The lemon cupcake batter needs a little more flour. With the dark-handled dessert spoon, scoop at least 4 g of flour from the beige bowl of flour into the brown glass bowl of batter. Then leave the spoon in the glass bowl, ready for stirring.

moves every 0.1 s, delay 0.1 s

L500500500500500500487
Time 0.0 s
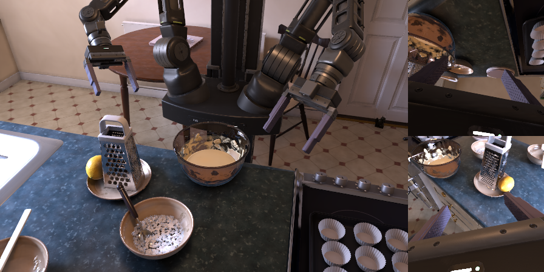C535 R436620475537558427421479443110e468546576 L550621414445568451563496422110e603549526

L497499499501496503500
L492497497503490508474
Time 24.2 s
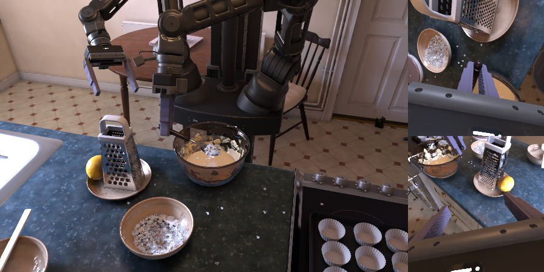C535 R436621475537558427421479443110e468546576 L477627427491591459520543588012e562550480

L506497499514501511500
L506497498514500511500
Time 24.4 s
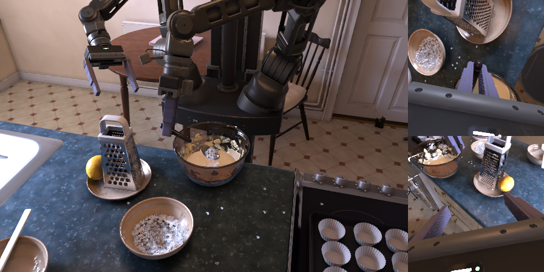C535 R436621475537558427421479443110e468546576 L478626427480594471517532593012e569551479

L506496497515500511500
L507495495515500511500
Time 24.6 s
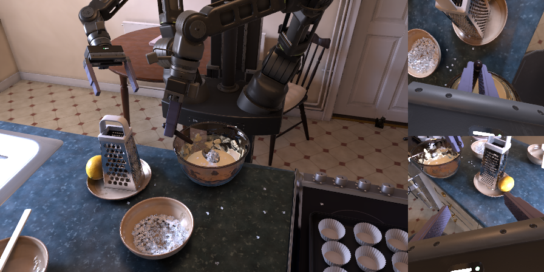C535 R436621475537558427421479443110e468546576 L479625427472594482514522596012e573552478

L508493494514500511500
L508491494514500511500e516511487
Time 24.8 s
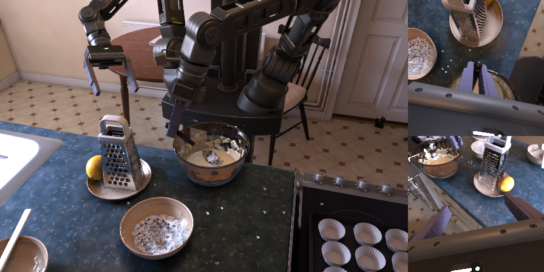C535 R436621475537558427421479443110e468546576 L481624425464593493512513598012e576553476

L508490493514500511500e517515482
L508490492514500511500e517518480
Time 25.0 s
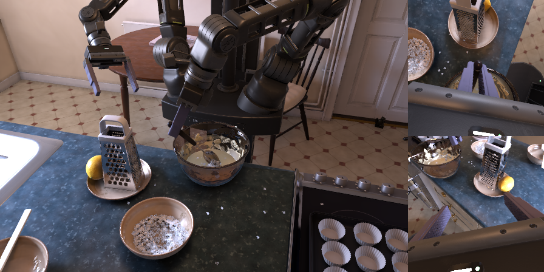C535 R436621475537558427421479443110e468546576 L482622423456590502512503599012e580556472

L508492492514500510500e517523478
L508493493512500509500e516525478
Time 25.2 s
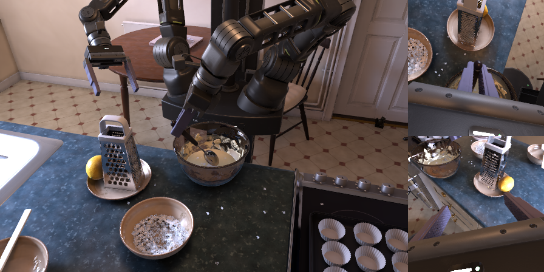C535 R436621475537558427421479443110e468546576 L484620421449585512512493599012e584561467

L505495495507500506500
hold
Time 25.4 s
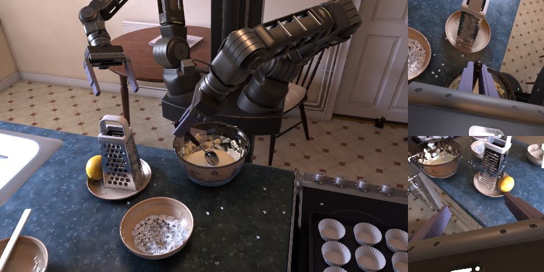C535 R436621474537558427421479443110e468546576 L485619420445582517512488598012e586565464

hold
hold
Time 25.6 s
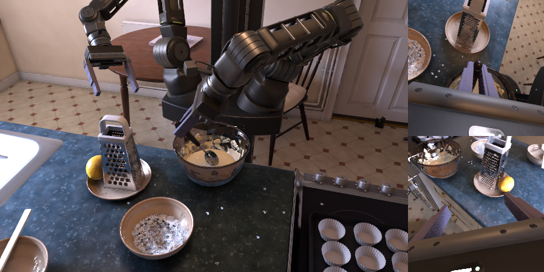C535 R436621475537558427421479443110e468546576 L485619420445582517512488598012e586565464

hold
hold
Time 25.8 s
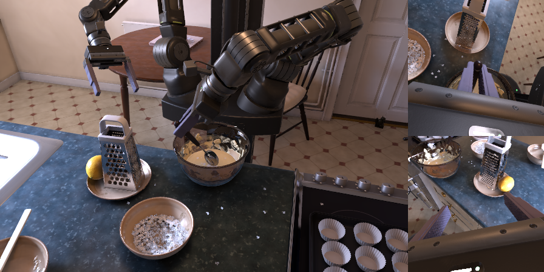C535 R436621475537558427421479443110e468546576 L485619420445582517512488598012e586565464

hold
L500500502
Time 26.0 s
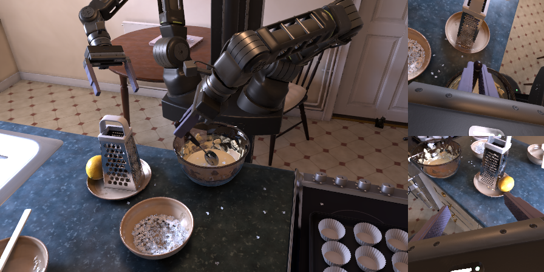C535 R436621475537558427421479443110e468546576 L485619420445582517512488598012e586565464

hold
hold
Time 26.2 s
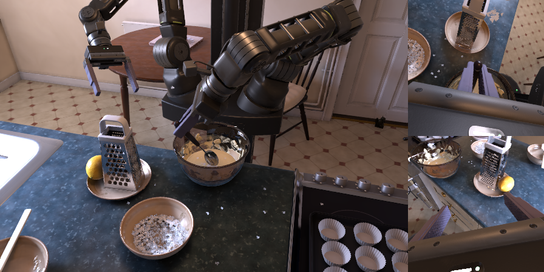C535 R436621475537558427421479443110e468546576 L485619420445582517512488598012e586565464

hold
hold
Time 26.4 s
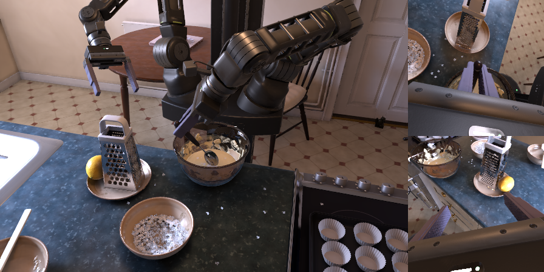C535 R436621475537558427421479443110e468546576 L485619420445582517512488598012e586565464

hold
hold
